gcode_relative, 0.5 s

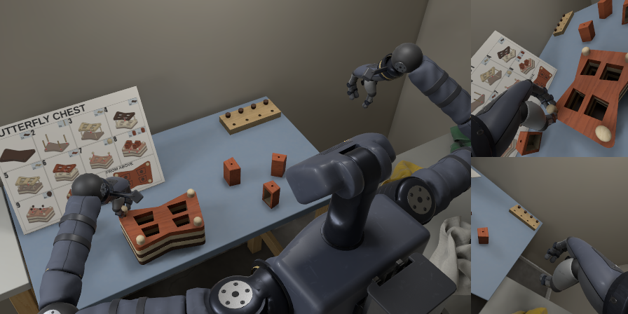R 418 -451 252, 0 0 -100, 100 -9 0, 32, tips 15 23 124, 23 70 126, 6 71 125, -10 40 66, -22 39 60. L 559 242 108, 1 0 -100, -71 70 -1, 12, tips 15 -33 124, 24 -60 125, 7 -61 125, -10 -43 56, -22 -42 51. Base. Camera -297 500 1147, 57 -42 -71, -58 -81 1

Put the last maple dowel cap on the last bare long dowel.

T2 G91 G1 X0.2 Y0.4 Z-10.7 A-0.4 B0.0 C-0.2 S0.3
